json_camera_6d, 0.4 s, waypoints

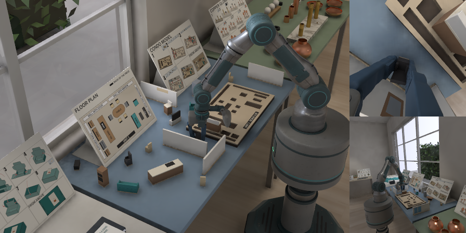R 122 105 2314, 1 81 58, 100 1 -4, 26. Base. Camera 1463, -1 -81 -58
{"arm": {"position": [0.122, 0.105, 2.314], "rotation": [0.040, -0.582, 0.812, 0.999, 0.014, -0.039], "gripper": 0.026}, "base": [0.000, 0.000, 0.000]}

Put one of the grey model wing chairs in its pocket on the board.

{"arm": {"position": [0.140, 0.022, 2.296], "rotation": [0.143, -0.587, 0.797, 0.989, 0.056, -0.137], "gripper": 0.021}, "base": [0.000, 0.000, 0.000]}
